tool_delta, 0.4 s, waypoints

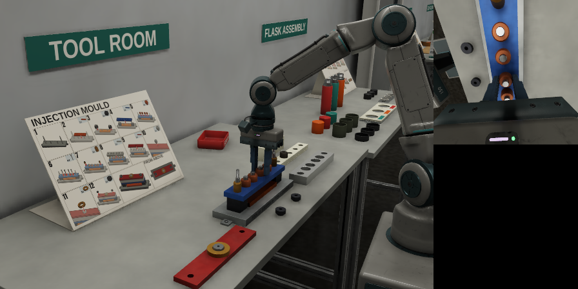R 123 479 1198, 0 100 -1, -85 0 53, 27. Base. Camera 566, 0 32 95, 100 0 0

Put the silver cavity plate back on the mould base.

R499500477500500501551 B500500500
